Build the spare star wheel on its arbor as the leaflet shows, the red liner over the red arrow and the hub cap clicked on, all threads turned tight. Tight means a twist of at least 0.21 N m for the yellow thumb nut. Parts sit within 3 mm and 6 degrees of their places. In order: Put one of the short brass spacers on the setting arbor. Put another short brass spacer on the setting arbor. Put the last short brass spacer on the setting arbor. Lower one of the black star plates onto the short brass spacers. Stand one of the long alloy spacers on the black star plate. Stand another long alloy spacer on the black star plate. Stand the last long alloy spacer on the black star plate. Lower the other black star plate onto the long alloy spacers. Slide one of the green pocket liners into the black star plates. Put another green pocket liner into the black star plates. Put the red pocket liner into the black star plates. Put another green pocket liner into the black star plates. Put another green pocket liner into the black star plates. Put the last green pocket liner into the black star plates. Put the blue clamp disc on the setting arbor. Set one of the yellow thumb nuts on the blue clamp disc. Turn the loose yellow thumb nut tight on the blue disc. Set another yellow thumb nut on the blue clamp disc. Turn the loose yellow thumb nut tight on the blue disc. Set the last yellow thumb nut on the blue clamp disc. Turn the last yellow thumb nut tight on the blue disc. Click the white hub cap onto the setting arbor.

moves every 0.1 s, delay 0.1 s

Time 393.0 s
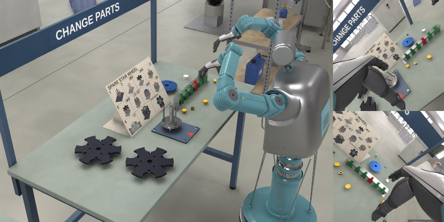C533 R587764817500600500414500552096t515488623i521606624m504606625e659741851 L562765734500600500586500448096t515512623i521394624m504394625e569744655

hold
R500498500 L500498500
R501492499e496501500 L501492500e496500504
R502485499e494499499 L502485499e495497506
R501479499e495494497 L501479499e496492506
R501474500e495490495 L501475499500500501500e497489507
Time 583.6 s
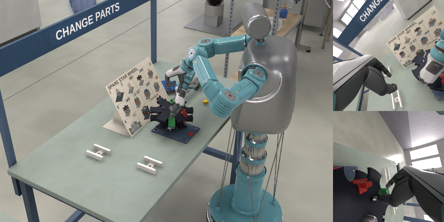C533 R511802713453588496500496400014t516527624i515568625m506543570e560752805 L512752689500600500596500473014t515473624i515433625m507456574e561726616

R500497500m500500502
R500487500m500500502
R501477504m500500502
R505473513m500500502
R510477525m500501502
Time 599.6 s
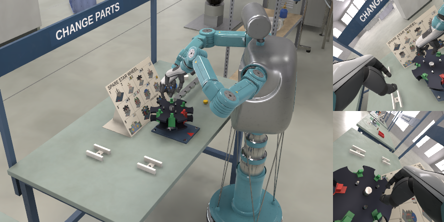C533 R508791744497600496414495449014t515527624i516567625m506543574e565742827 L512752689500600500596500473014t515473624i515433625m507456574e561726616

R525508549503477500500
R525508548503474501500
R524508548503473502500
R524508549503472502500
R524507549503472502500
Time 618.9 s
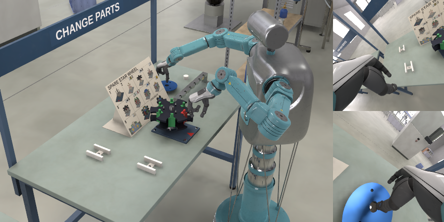C533 R498823847500600499430501571043t515507625i515586625m507543574e585749834 L536752635500600500600500500014t515473624i515433625m507456574e602726578

R500508499
R500513499
R499516499
R500515499
R500510500501500500500
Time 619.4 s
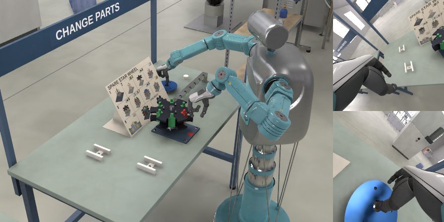C533 R498829846500600499430501571043t515507625i515586625m507543574e583751832 L536752635500600500600500500014t515473624i515433625m507456574e602726578

R500505499
hold
R500500500
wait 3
Rt500504500i500495500
hold
Ri500495500
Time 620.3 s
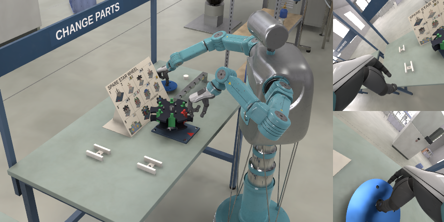C533 R498830846500600500430500571041t515508625i515585625m507543574e583752831 L536752635500600500600500500014t515473624i515433625m507456574e602726578

Rt500503500i500495500
Ri500495500
Rt500503500i500501500
Rt500503500
Rt501508499i501491499m500500499
Rt501517498i501479497m500500497
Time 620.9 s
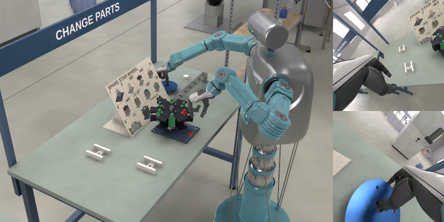C533 R498830846500600500430500571034t515513625i515581625m507543574e583752831 L536752635500600500600500500014t515473624i515433625m507456574e602726578

Rt502525495i502472494
Rm500500497
Rt502528493i503473493m500500497
Ri504473493m500500497
Rm500500497
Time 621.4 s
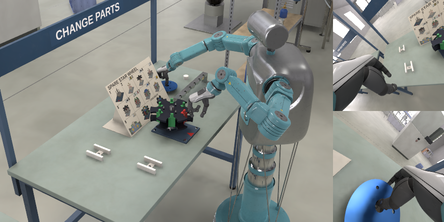C533 R498831846500600500430500571030t515515624i514577625m507544570e583752831 L536752635500600500600500500014t515473624i515433625m507456574e602726578

Rt502526494m500500497
hold
Rt502527494m500500497
hold
R500494500
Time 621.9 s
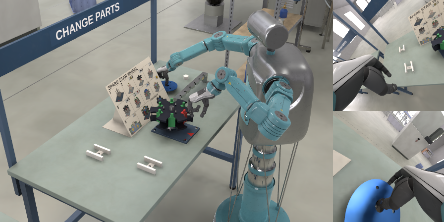C533 R498831846500600500430500571030t515515624i515577625m507544565e583752831 L536752635500600500600500500014t515473624i515433625m507456574e602726578

R500484500m500501498
R500469500
R502455500e510479511
R503447501e510476511
R504445501
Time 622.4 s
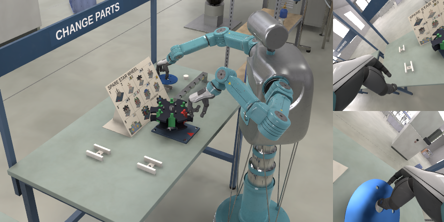C533 R499816846500600501430499571031t515515624i515577625m507545563e586747835 L536752636500600500600500500014t515473624i515433625m507456574e602726578

R504445501
R505446502
R505446502
R505446501
R505446501
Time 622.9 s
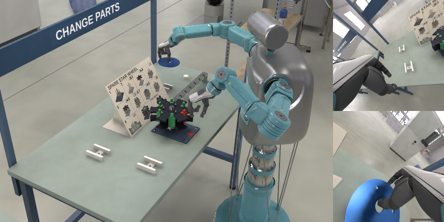C533 R501787847500600500430500571031t515515624i515577625m507545562e592738839 L536752636500600500600500500014t515473624i515433625m507456574e602726578

R505446502
R505446501e498484499
R505447500e497483498
R504453493e495485495
R504463484e493487495
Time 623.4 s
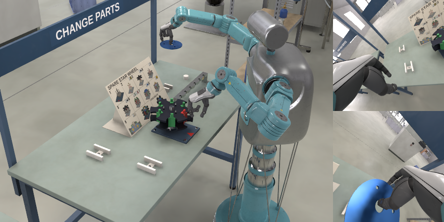C533 R504759847500600500430500571031t515515624i515577625m507545562e592730839 L536752636500600500600500500014t515473624i515433625m507456574e602726578

R503475472e492490495
R503487459e492493495
R502494451
R502498447
R502502447
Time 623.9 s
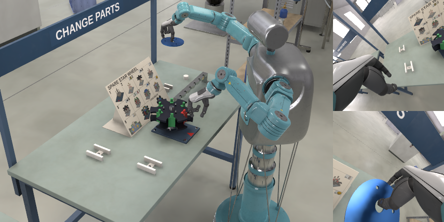C533 R505749828500600501430499571031t515515624i515577625m507545562e588725836 L536752635500600500600500500014t515473624i515433625m507456574e602726578

R501506447
R500512449e482498487
R500518451e481499486
R499523453e479502485
R498527454
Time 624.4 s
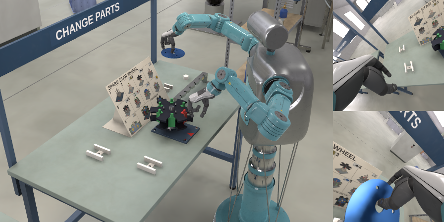C533 R506756801500600501430499571031t515515624i515577625m507545562e579725830 L536752635500600500600500500014t515473624i515433625m507456574e602726578

R497528454
R497528454
R497528454
R498528454
R498528455e477509469
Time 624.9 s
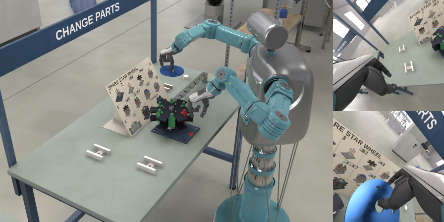C533 R504771776500600501430500571031t515515624i515577625m507545562e566729819 L536752635500600500600500500014t515473624i515433625m507456574e602726578

R498528455499500500500e479509468
R498528454e480512465
R498528454e482514464
R498528456e484514463
R498528460
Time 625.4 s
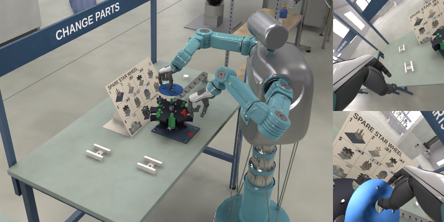C533 R503786752500600500430500571031t515515624i515577625m507545562e555736801 L536752635500600500600500500014t515473624i515433625m507456574e602726578

R498524471
R499518487
R501512498
R500505501
R500501500t501527494
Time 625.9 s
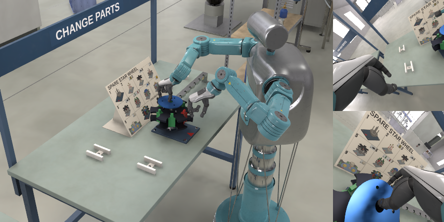C533 R502796742500600500430500571031t515515624i515577625m507545562e551742790 L536752636500600500600500500014t515473624i515433625m507456574e602726578

hold
hold
R500501500
R500502500501500499500
R499505500502499498500
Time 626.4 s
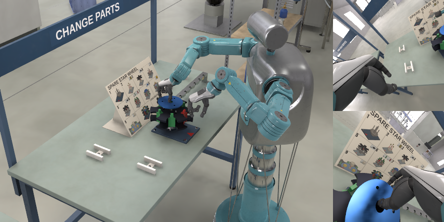C533 R502797742500600500430500571031t514515624i516577625m507545562e551742790 L536752636500600500600500500014t515473624i515433625m507456574e602726578

R499507500
R499506500501499499500
R500503500501499499500
R500501500
hold
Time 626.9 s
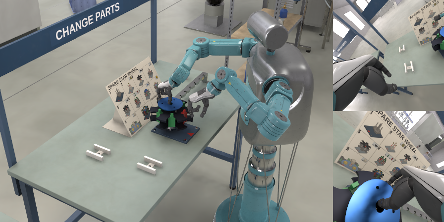C533 R502800742502600503428500570031t514515624i516577625m507545562e551743789 L536752635500600500600500500014t515473624i515433625m507456574e602726578

R500500500
hold
R500500500t501520497i502479496 L500501503t500498500i500503500
Rt500507499i500493499 L496509518503498500500t500495500i500505500
R500500500500500500500t500499500i500501500 L493518535505495500500
Rt500499500i500501500 L491523544506493501500i500503499
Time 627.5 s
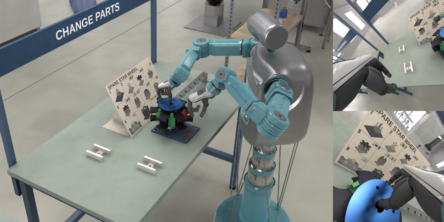C533 R502800742502600503428500570032t514514624i515577625m507545562e551744789 L535754638500600502600500501011t515472624i515436626m507456574e600725579

Rt500499500i500502500 L491523546506493501500t501490497i502511497m500500498
Rt500499500i500502500 L491522546507493501500t500498500i500502500m499500500e461494523
R500498500t500495500i500506500m500500502 L491522546507493501500t501494498i501506498m500500499
R500485502500499500500t501493500i500507500m500499506 L490523545507493501500t500504501i499495501m500500502
R499472505498496501500t501504500i500496500m500499511 L490523545507493501500i499495501
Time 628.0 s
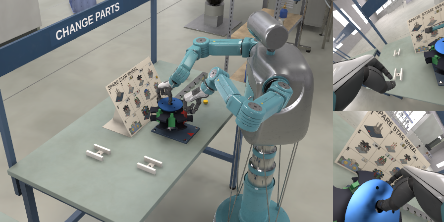C533 R502799742502600503428500570037t514511624i515581625m507545563e551743788 L531766663498599513599501514000t516464623i516443624m506456573e580723590

R495466519494485504500t501513500i500488500 L491523545507492502500
R491466535489473507500e527483568 L492523546507492502500
R489467545486465507500t500511500i500488500e541487579 L491522547508491503500
R489470544484463506500t500509500i500488500e548495571 L491522547510489503500
R493485530483463504500t500509500i500494500e544505553 L492524545511488504500
